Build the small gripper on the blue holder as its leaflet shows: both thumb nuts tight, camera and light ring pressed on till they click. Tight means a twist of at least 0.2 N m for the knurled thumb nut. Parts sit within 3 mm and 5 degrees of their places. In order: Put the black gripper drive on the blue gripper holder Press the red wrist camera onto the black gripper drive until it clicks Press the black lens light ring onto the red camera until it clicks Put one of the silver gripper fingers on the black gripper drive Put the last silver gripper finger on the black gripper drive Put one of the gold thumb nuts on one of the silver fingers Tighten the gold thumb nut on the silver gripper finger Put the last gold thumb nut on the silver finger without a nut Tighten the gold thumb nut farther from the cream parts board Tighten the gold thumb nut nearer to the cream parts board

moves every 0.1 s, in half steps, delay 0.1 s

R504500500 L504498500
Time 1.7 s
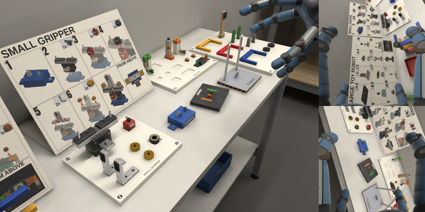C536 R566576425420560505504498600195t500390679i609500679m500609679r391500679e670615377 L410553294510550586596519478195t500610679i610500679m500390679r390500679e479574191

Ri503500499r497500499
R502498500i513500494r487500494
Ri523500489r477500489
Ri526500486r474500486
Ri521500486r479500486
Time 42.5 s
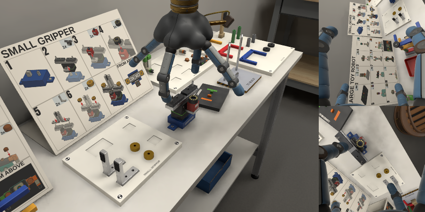C536 R507592402500600501448501415134t500418679i646500657m500572679r354500658e607527439 L409553294510550586596519478195t500610679i610500679m500390679r390500679e479574191

R451518437500506502500t500508500m500488500
R451518437500506502500t500509500m500488500
R451518437500506502500t500509500m500488500e434512465
R451518435500506502500t500512500m500488500e436510463
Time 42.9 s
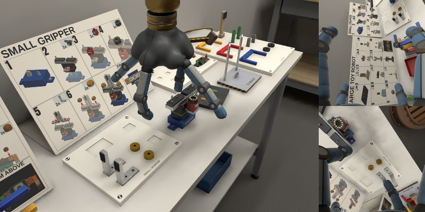C536 R495596388501600500444501417109t500429679i646500657m500557679r354500658e592530432 L410553294510550586596519478195t500610679i610500679m500390679r390500679e479574191

R451516435498506502500t500512500m500488500e433508459
R451518437498506500500t500512500m500488500
R451518437500506502500t500512500m500488500
R451518437500506502500t500512500m500488500
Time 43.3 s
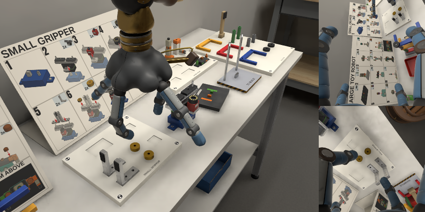C536 R483600373501600500440500420079t500444679i646500657m500543679r354500658e577531423 L409553294510550586596519478195t500610679i610500679m500390679r390500679e479574191

R453518441500506502500t500512500m500488500e442508450
R460520446500506502500t500512500m500487500e449504453
R472520461t500512500m500487500
R488522481t500512500m500494500
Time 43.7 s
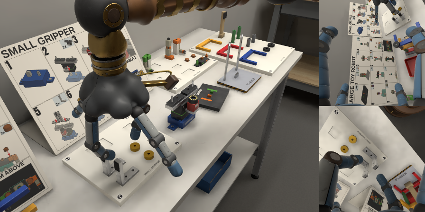C536 R473605360501600500436501423049t500460679i646500657m500528679r354500658e565533413 L409553293510550586596519478195t500610679i610500679m500390679r390500679e479574191

R499518494t500513500m500494499
Rt500513500
Rt500502498i499500501m500493497r501500500
Rt500508495i495500505m500484492r504500503
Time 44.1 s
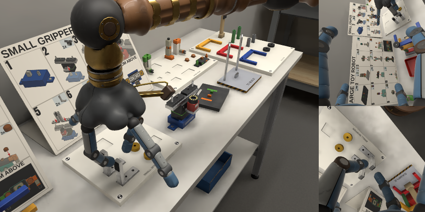C536 R472608359500600500436500423026t500476679i646500657m500521679r354500658e563535410 L410553294510550586596519478195t500610679i610500679m500390679r390500679e479574191

Rt500502500i500501500m500499500r499500499
R502502500t500502501i501500499m500503502r498500499
R500510500m500508504
R500524500t500499501i504500496m500506502
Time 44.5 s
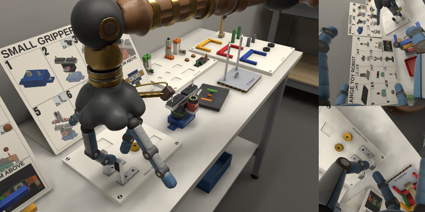C536 R471609359500600500436500423019t500478678i643500660m500517677r354500657e563536411 L409553293510550586596519478195t500610679i610500679m500390679r390500679e479574191

R502540500500498502500m500505501
R502552500t500499501
R502554500e497526488
R504546498t500505500i503500497m500496500e495520489
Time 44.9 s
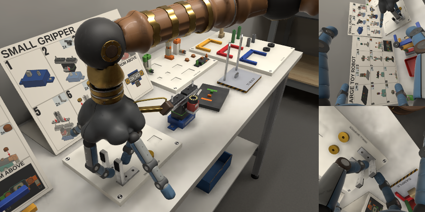C536 R471619359500600500437500422026t500477679i643500660m500522679r354500658e563541409 L410553294510550586596519478195t500610679i610500679m500390679r390500679e479574191

R504532500e495516491
R504518502t500506500m500495500
Rt500505500m500495500
Rt500505500m500495500
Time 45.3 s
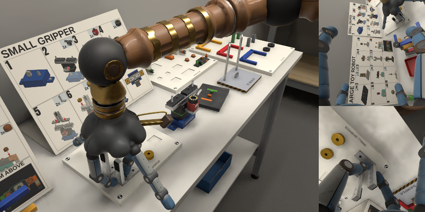C536 R471625359500600500437500422016t500483679i642500661m500518679r354500658e563544408 L409553294510550586596519478195t500610679i610500679m500390679r390500679e479574191

Rt500506500m500495500
Rt500506500m500495500
Rt500500499m500494500
Rt500504497i503500497m500493496
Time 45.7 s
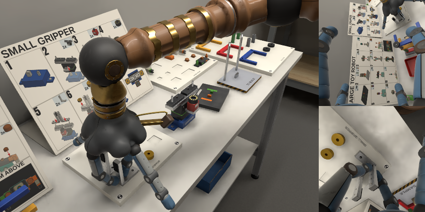C536 R471625359499600500437500422007t500488680i642500661m500514680r354500658e563544409 L410553294510550586596519478195t500610679i610500679m500390679r390500679e479574191

R504494500t500509494i500499500m500487491r504500504
R506482503t500515491i496500503m500483488r508500507
R518470514t500514492i493500505m500484489r509500507
R538460532i493500505r508500506
